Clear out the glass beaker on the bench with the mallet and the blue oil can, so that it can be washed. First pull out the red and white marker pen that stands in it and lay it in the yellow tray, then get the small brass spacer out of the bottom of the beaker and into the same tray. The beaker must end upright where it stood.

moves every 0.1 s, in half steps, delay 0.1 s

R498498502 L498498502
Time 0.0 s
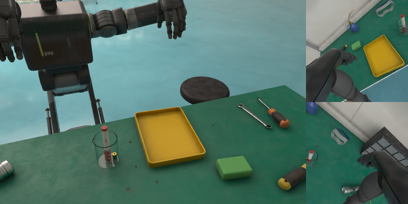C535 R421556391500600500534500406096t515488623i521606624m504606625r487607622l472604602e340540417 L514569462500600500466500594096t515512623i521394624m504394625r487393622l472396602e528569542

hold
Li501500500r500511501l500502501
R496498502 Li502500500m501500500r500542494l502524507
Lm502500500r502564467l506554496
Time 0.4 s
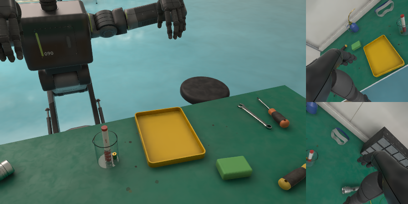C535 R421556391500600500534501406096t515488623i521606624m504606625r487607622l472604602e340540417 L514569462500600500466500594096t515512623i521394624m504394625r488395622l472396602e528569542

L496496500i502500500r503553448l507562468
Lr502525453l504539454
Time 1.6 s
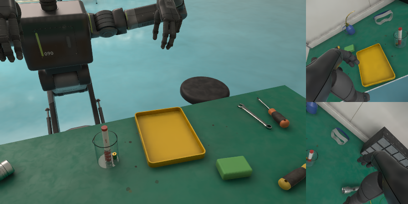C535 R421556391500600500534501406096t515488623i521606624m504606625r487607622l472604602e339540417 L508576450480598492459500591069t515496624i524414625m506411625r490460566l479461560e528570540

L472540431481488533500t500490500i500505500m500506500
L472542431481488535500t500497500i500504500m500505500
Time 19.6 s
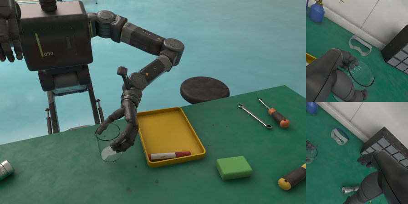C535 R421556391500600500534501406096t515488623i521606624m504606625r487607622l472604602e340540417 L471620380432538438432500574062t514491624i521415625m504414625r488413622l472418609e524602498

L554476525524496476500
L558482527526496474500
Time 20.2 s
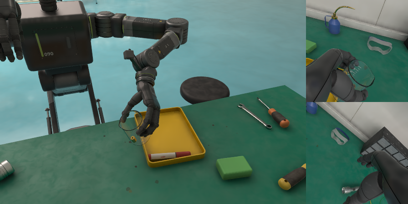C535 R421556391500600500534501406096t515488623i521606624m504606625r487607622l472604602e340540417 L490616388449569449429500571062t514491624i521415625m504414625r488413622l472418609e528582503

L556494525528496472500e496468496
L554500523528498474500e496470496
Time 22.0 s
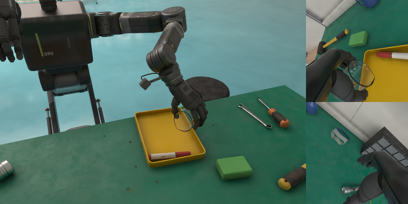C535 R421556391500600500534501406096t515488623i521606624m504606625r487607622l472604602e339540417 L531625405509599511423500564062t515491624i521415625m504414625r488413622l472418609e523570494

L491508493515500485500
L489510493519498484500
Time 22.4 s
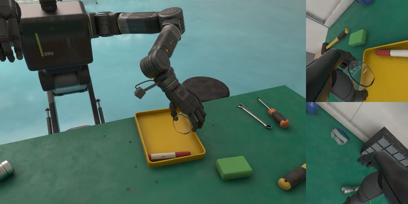C535 R421556391500600500534501406096t515488623i521606624m504606625r487607622l472604602e339540417 L530628404518596521423500564062t515491624i521415625m504414625r488413622l472418609e520569487

L491512493519502484500
L491512493519500484500
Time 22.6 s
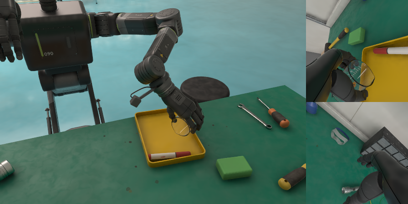C535 R421556390500600500534501406096t515488623i521606624m504606625r487607622l472604602e340540417 L529629404524593528423500564062t515491624i521415625m504414625r488413622l472418609e517569482

L490508495517500485500
L491506493515500485500
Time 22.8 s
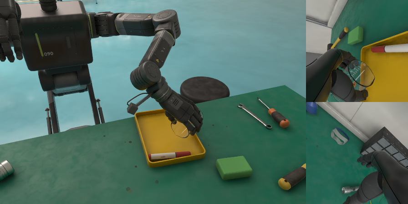C535 R421556391500600500534501406096t515488623i521606624m504606625r487607622l472604602e340540418 L529631403529589535423500564062t515491624i521415625m504414625r488413622l472418609e515570478

L492504495515500487500
L492504495515500489500
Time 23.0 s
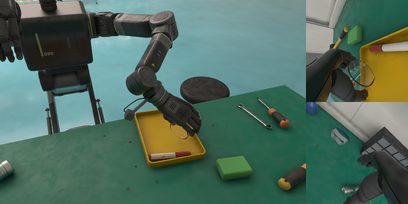C535 R421556391500600500534501406096t515488623i521606624m504606625r487607622l472604602e340540418 L528631403533586540423501564062t515491624i521415625m504414625r488413622l472418609e512570475

L494500496511500491500
L496500498507500493500e482498478
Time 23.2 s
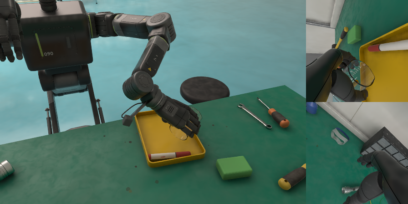C535 R421556391500600500534500406096t515488623i521606624m504606625r487607622l472604602e339540418 L528632402537582544423500564062t515491624i521415625m504414625r488413622l472418609e510571471

L496498500504500496500
hold
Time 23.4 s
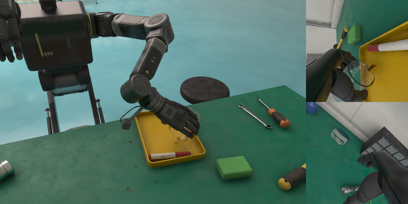C535 R421556390500600500534501406096t515488623i521606624m504606625r487607622l472604602e340540417 L528632402539579547423500564062t515491624i521415625m504414625r488413622l472418609e508571470

hold
hold
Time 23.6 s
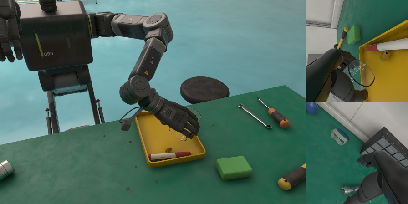C535 R420556391500600500534501406096t515488623i521606624m504606625r487607622l472604602e339540418 L527632402539579547423500564062t515491624i521415625m504414625r488413622l472418609e507570469

hold
hold
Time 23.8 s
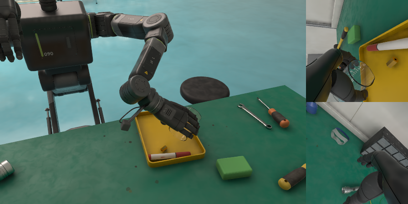C535 R421556391500600500534500406096t515488623i521606624m504606625r487607622l472604602e339540418 L527632402539579547423500564062t515491624i521415625m504414625r488413622l472418609e507570469

hold
Lt501478498i500512500r499503499
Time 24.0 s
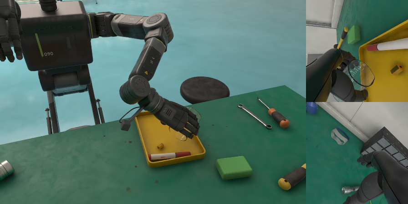C535 R421556391500600500534500406096t515488623i521606624m504606625r487607622l472604602e339540418 L527632402539579547423500564062t515491624i521415625m504414625r488413622l472418609e507570469

hold
hold
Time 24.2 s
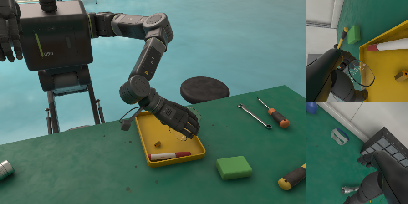C535 R421556391500600500534501406096t515488623i521606624m504606625r487607622l472604602e340540417 L527632402539579547423500564062t515491624i521415625m504414625r488413622l472418609e507570469

hold
hold
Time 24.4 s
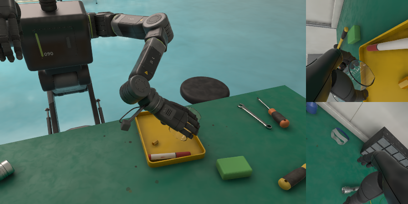C535 R421556391500600500534501406096t515488623i521606624m504606625r487607622l472604602e340540417 L527632402539579547423500564062t515491624i521415626m504414625r487413621l472418609e507570469

Lt500478498r501504500
hold
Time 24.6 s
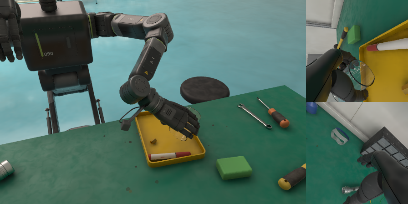C535 R421556391500600500534501406096t515488623i521606624m504606625r487607622l472604602e340540417 L527632402539579547423500564062t515491624i521414626m504414625r487413621l472418609e507570469

hold
hold
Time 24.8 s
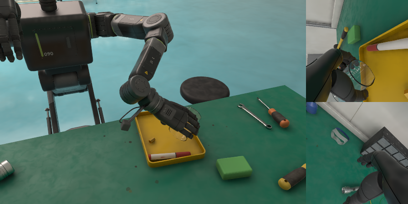C535 R421556391500600500534501406096t515488623i521606624m504606625r487607622l472604602e340540417 L527632402539579547423500564062t515491624i521415626m504414625r487413621l472418609e507570469

hold
hold
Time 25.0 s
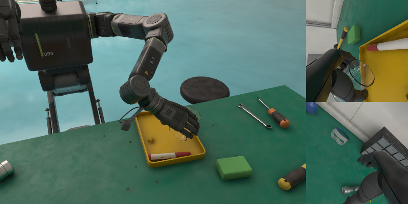C535 R421556391500600500534501406096t515488623i521606624m504606625r487607622l472604602e340540417 L527632402539579547423500564062t515491624i521415626m504414625r487413621l472418609e507570469

hold
hold
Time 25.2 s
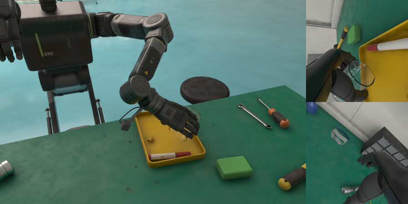C535 R421556391500600500534501406096t515488623i521606624m504606625r487607622l472604602e340540417 L527632402539579547423500564062t515491624i521415626m504414625r487413621l472418609e507570469

L502490504494500505500
L505484508485500511500
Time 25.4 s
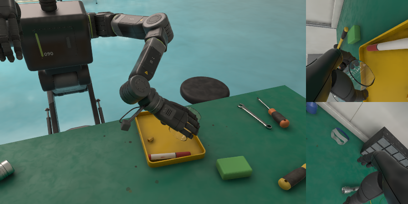C535 R421556391500600500534501406096t515488623i521606624m504606625r487607622l472604602e340540417 L527632402539579547423500564062t515491624i521415626m504414625r487413621l472418609e507570469

L509478513479500516500
L509476515474500522500t499478497
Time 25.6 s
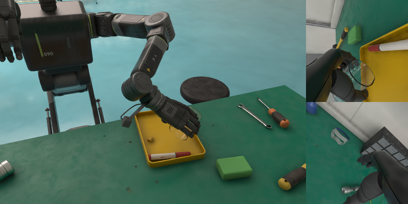C535 R420556390500600501534501406096t515488623i521606624m504606625r487607622l472604602e340540417 L528631402536583543423500564062t515491624i521415626m504414625r487413621l472418609e510570472

L509472517470500524500
L509474515470500524500
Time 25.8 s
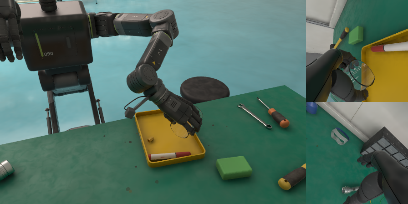C535 R421556391500600500534501406096t515488623i521606624m504606625r487607622l472604602e339540418 L529629403530589536423500564062t515491624i521415626m504414625r487413621l472418609e514569478

L503476510470500524500
L495476508470500526500
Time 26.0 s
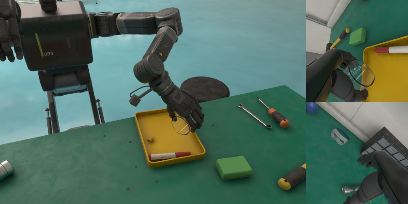C535 R421556391500600500534500406096t515488623i521606624m504606625r487607622l472604602e339540417 L530627404522594525423500564061t515491624i521415626m504414625r487413621l472418609e519569485

L482476500470502526500
L470476495470502526500e517502540
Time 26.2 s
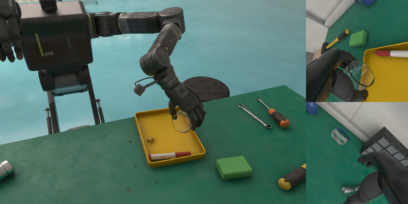C535 R421556391500600500534501406096t515488623i521606624m504606625r487607622l472604602e340540417 L529625404513598515423500564062t515491624i521415626m504414625r487413621l472418609e522569491

L459478489470502524500
L449478484470504524500
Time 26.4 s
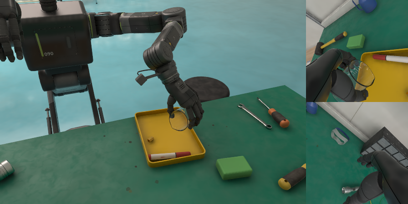C535 R421556391500600500534501406096t515488623i521606624m504606625r487607622l472604602e340540417 L526623404503600504424500565062t515491624i521415626m504414625r487413621l472418609e524570496

L446478479470504526500
L446478479470504526500
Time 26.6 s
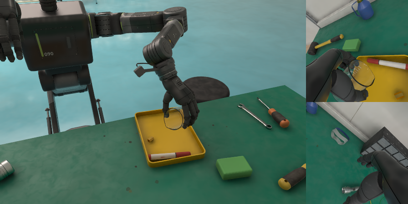C535 R421556391500600500534501406096t515488623i521606624m504606625r487607622l472604602e340540417 L521621401495600493425501566062t515491624i521415626m504414625r487413621l472418609e525571498

L443480481472504526500
L443482481472504526500
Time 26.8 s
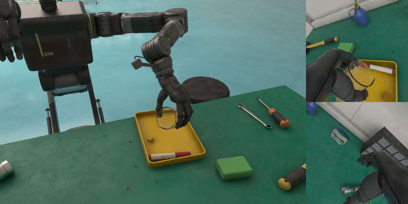C535 R421556391500600500534501406096t515488623i521606624m504606625r487607622l472604602e340540417 L515619399485597482425501567062t515491624i521415626m504414625r487413621l472418609e526572501

L444480479470504528500e505512512
L444484479470504528500e503512508
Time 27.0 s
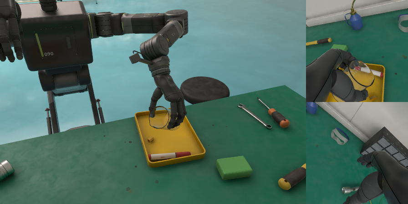C535 R421556391500600500534501406096t515488623i521606624m504606625r487607622l472604602e340540417 L509617396476593473426500568062t515491624i521415626m504414625r487413621l472418609e527574502

L444488479472504526500
L440496479472504526500
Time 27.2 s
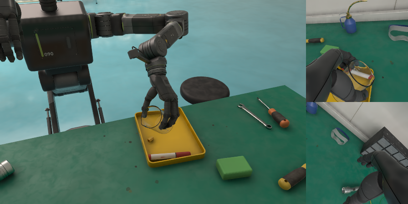C535 R421556391500600500534501406096t515488623i521606624m504606625r487607622l472604602e340540417 L503616394466587463427500569062t514491624i521415626m504414625r487413621l472418609e527575503

L438504477472504528500
L438506477472504528500
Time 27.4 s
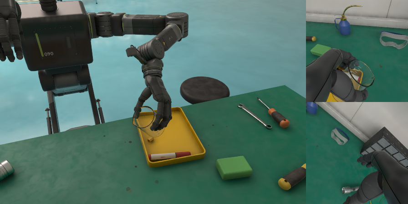C535 R421556391500600500534500406096t515488623i521606624m504606625r487607622l472604602e340540417 L496615391457579456428500570062t514491624i521415626m504414625r487413621l472418609e528578504

L438508475472504528500
L436508475472504528500
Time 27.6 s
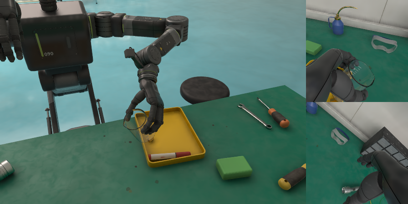C535 R421556391500600500534501406096t515488623i521606624m504606625r487607622l472604602e340540417 L490616388449569449429500571062t514491624i521415626m504414625r487413621l472418609e528581503

L436510475472504528500
L436512477474504526500
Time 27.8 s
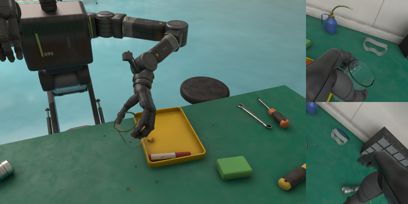C535 R421556391500600500534501406096t515488623i521606624m504606625r487607622l472604602e340540417 L483616385442558444430500572062t514491624i521415626m504414625r487413621l472418609e527586501

L446520479476504524500e484566479
L457526482480504520500e481568484
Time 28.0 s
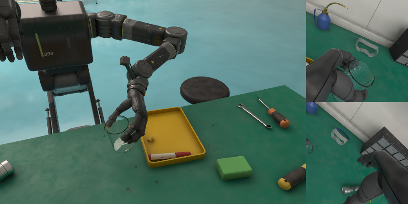C535 R421556391500600500534501406096t515488623i521606624m504606625r487607622l472604602e340540417 L476617382435547440432500573062t514491624i521415626m504414625r487413621l472418609e526594499

L471532490487502515500e483564493
L482534495491500509500e484556497
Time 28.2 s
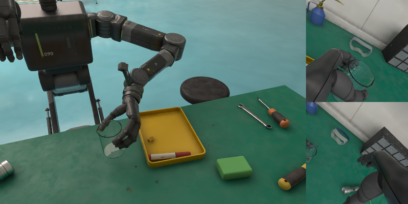C535 R421556391500600500534500406096t515488623i521606624m504606625r487607622l472604602e340540418 L471620380431537438433500574062t514491624i521415626m504414625r487413621l472418609e524600498

L492532499
L496528502
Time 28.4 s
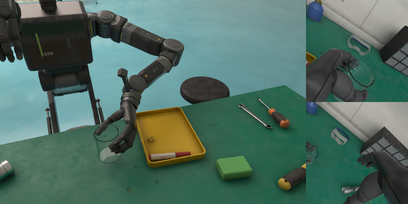C535 R421556391500600500534501406096t515488623i521606624m504606625r487607622l472604602e340540417 L469624379430532437433500574062t514491624i521415626m504414625r487413621l472418609e522606497

L498518502
L498510500
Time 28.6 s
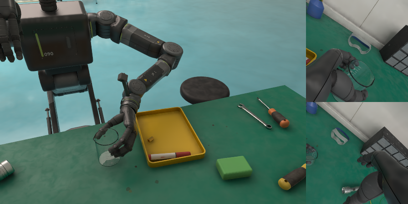C535 R421556391500600500534501406096t515488623i521606624m504606625r487607622l472604602e340540417 L469627379430532436433500574062t514491624i521415626m504414625r487413621l472418609e522609498

hold
hold
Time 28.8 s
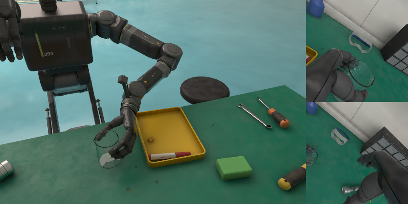C535 R421556391500600500534500406096t515488623i521606624m504606625r487607622l472604602e340540417 L469628379430531436433500574062t514491624i521415626m504414625r487413621l472418609e521610498

L498498502
hold
Lt500483499i500509500m501506500r500503500l499500500
Lt500494500i500503500m500502500r500501500l499500500
Lt500501500i500499500m500499500r500499500l500499500
Lt500501500i500499500m500499500r500499500
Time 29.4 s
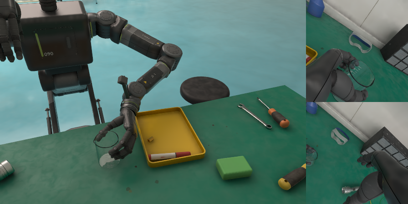C535 R421556391500600500534501406096t515488623i521606624m504606625r487607622l472604602e340540417 L469628379430532436433500574063t514492624i521414626m504413625r487412621l472417609e521611498

Lt500501500i500498500m500498500r500498500l501498500
Lt500502500i500498500m500498500r500497500l501498500
Lt500506500i500494500m500494500r500494500l501496500
Lt500510500i500491500m500491500r500491500l500490498
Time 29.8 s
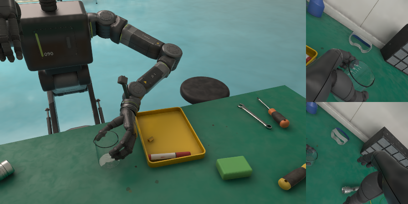C535 R421556391500600500534501406096t515488623i521606624m504606625r487607622l472604602e340540417 L469629379430532436433500574068t514494624i521412626m504411625r487410621l473415609e521611498

Lt501508500i500493500m500494500r500494500
Lm500497500l500493497
